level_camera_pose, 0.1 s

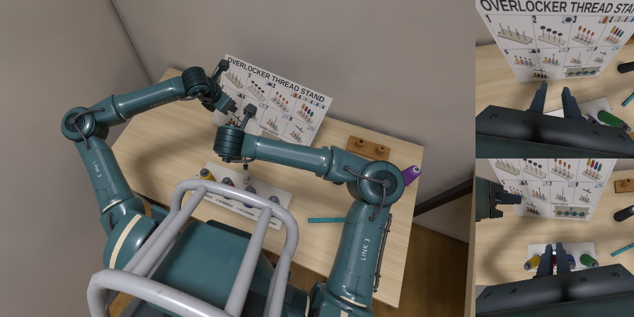R -15 661 366, 13 88 45, 97 -1 -25, 8. L -60 692 530, 35 88 31, 66 0 -75, 29. Base. Camera 963, -5 90 44, 100 5 0
R496665341513588545597499475008 L485673382535588531566500425029 B500500500

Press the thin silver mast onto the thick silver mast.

R496666341513588545597499475000
